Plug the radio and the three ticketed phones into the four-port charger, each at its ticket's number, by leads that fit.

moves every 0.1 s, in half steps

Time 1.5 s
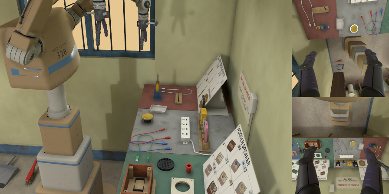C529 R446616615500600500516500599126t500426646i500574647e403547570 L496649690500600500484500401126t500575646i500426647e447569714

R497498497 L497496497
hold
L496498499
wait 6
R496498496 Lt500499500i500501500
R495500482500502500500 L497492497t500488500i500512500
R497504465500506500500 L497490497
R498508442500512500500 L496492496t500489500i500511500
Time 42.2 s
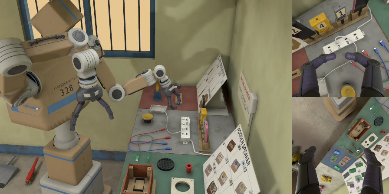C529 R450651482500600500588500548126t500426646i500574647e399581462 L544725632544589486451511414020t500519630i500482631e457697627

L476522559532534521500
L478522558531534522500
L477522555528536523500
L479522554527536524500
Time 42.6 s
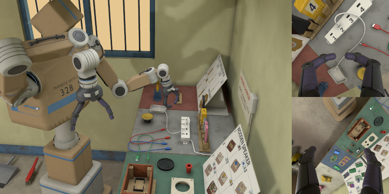C529 R450651482500600500588500548126t500426646i500574647e399581462 L539732647526597501425520437020t500519630i500482631e461696637

L479524554525536526500
L477526555524536527500
L476532556523536529500
L475538561521536530500
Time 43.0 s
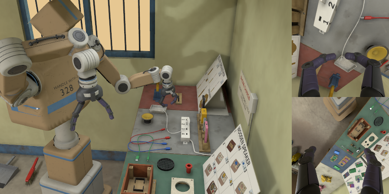C529 R450651482500600500588500548126t500426646i500574647e399581462 L534738659507599514408512463020t500519630i500482631e464693646

L476542556514530526500
L480544549511522521500
L485538532506512511500
L490530518
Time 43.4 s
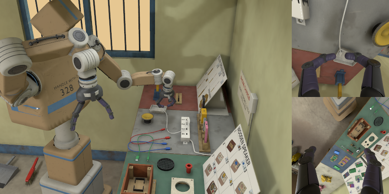C529 R450651482500600500588500548126t500426646i500574647e399581462 L529748670495597522402499479020t500519630i500482631e466690654

L495516506
L496506502
L497502500
hold
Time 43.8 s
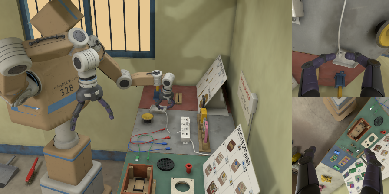C529 R450651482500600500588500548126t500426646i500574647e399581462 L529751671495597522402499480020t500519630i500482631e466690655

hold
L497496497
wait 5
L499496499
hold
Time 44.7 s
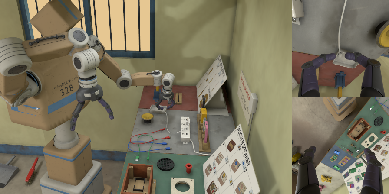C529 R450651482500600500588500548126t500426646i500574647e399581462 L529751670495597522402500480020t500519630i500482631e465690655

hold
hold
L499508499
L500522500
L503528500
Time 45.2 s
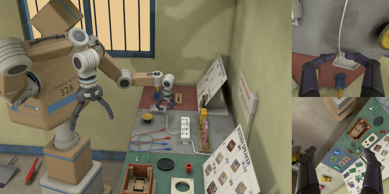C529 R450651482500600500588500548126t500426646i500574647e399581462 L529754670495597522402499480020t500519630i500482631e466690655

L501526499500500497500
L499518499
L497512500
L497506500
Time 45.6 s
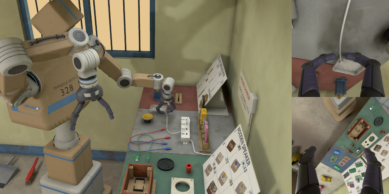C529 R450651482500600500588500548126t500426646i500574647e399581462 L530759670495597522402500480020t500519630i500482631e467689656

L497502500
hold
hold
hold
Lt500495500i500505500
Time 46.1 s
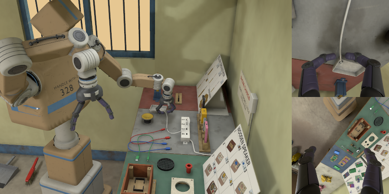C529 R450651482500600500588500548126t500426646i500574647e399581462 L530760671496597522402500480020t500519630i500482631e467689656

hold
Lt500495500i500505500
Lt500497500i500505500
Lt500497500i500505500
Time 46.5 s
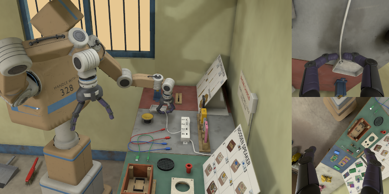C529 R450651482500600500588500548126t500426646i500574647e399581462 L530760671496597522402500480009t500513630i500487631e467689656

Lt500497500i500505500
Lt500496500i500505500
Lt500496500i500505500
Lt500496500i500505500
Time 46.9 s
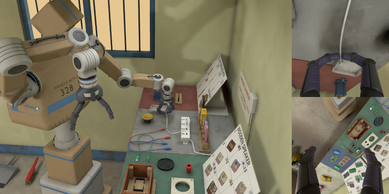C529 R450651482500600500588500548126t500426646i500574647e399581462 L530760671496597522402500480001t500510631i500492631e467689656

Lt500495499i500506499
Lt500499499i500502499
Lt500493495i500511493
Lt500488491i500519486
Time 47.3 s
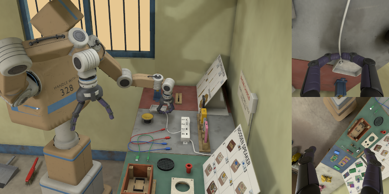C529 R450651482500600500588500548126t500426646i500574647e399581462 L530760671496597522402500480000t500509631i500493632e467689656

Lt500483487i500525480
L499494499t500484489i500524482
L499488499t500486490i500521484
L497480497i500521485
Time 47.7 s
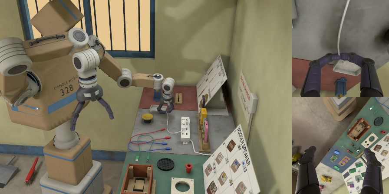C529 R450651482500600500588500548126t500426646i500574647e399581462 L530759670496597522402500480000t500506629i500496629e467689656

L496470499
L497466497
L498464493
L500468492
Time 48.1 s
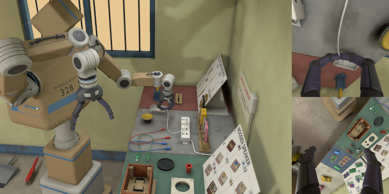C529 R450651482500600500588500548126t500426646i500574647e399581462 L530752670496597522402501480000t500506629i500496629e466690655

L500476492
L498484493
hold
hold
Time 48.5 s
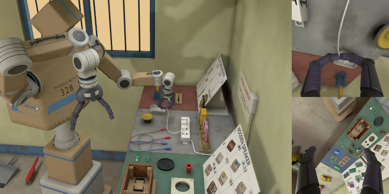C529 R450651482500600500588500548126t500426646i500574647e399581462 L530750668496597522402500480000t500506629i500496629e466690654

hold
L502496491500502500500
L506498481500506500500
L510500471500512500500
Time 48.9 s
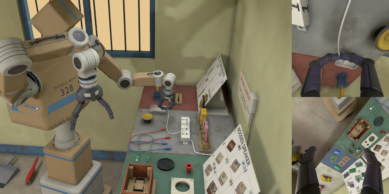C529 R450651482500600500588500548126t500426646i500574647e399581462 L532750666496597522402500483000t500506629i500496629e467690653

L514504461500516500500
L516516452500524500500
L519530449499530499500
L515536460499526499500
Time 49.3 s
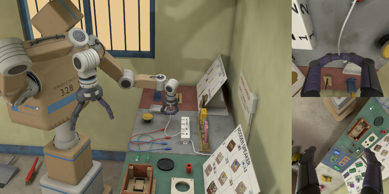C529 R450651482500600500588500548126t500426646i500574647e399581462 L536756656500597523400500501000t500506629i500496629e470688650

L507536474500518500500
L502530486499510499500
L500524494499504499500
L499514499
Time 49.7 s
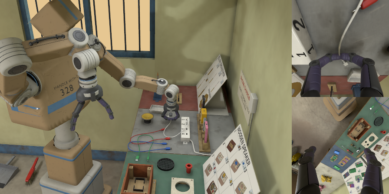C529 R450651482500600500588500548126t500426646i500574647e399581462 L537763653501597522400500507000t500506629i500496630e472687649

L497508500
L497504500
L497502500
hold
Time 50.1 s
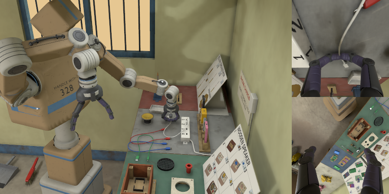C529 R450651482500600500588500548126t500426646i500574647e399581462 L537764654502597522400500507000t500506629i500496630e473686649

hold
hold
hold
Lt500489491i500518486
Lt500498496i500506494
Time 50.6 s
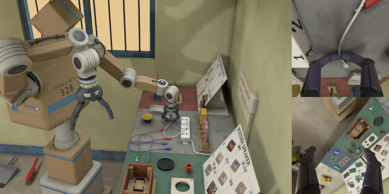C529 R450651482500600500588500548126t500426646i500574647e399581462 L537764654502597522400500507000t500507629i500496629e473686649

Lt500508500i500492500
Lt500512502i500486501
Lt500513502i500484502
hold
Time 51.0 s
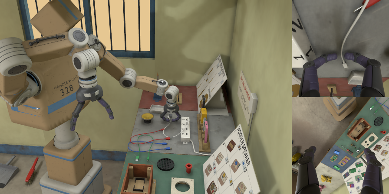C529 R450651482500600500588500548126t500426646i500574647e399581462 L537764654502597522400500507019t500519630i500483630e473686649

Lt500502500i500496501
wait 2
Lt500499500i500501500
L497492500
L497486503
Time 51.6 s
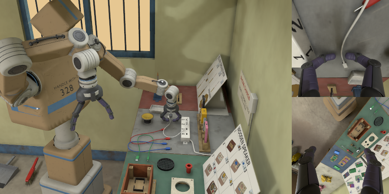C529 R450651482500600500588500548126t500426646i500574647e399581462 L537764654502597522400500507021t500519630i500481631e473686649

L495480509500496500500
L494472519500490500500
L496468526500484500500
L494470530500478500500
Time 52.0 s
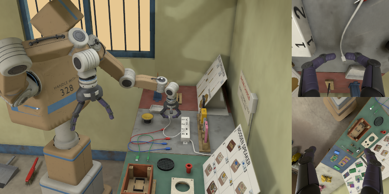C529 R450651482500600500588500548126t500426646i500574647e399581462 L537760656501597522400500502021t500519630i500481631e472687651

L494474530500478500500
L494480524500482500500
L495486517500490500500
L496490510501496501500
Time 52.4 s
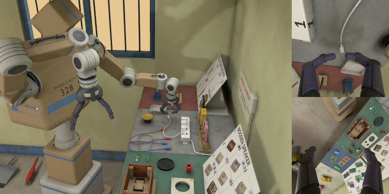C529 R450651482500600500588500548126t500426646i500574647e399581462 L536755663498598522401500488021t500519630i500481631e471686652

hold
L499494501501498499500
hold
L497496500500500500500
